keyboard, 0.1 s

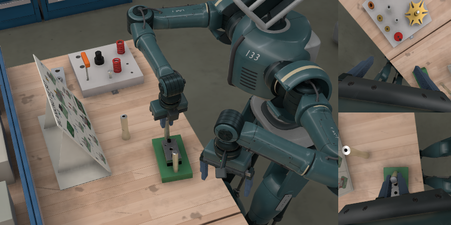R -45 1231 1315, -10 96 25, 92 0 39, 17. L 114 1099 940, 0 100 2, -88 -1 48, 110. Base. Camera 1343, -2 67 74, 100 3 0

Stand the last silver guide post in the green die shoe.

R> f2 x17
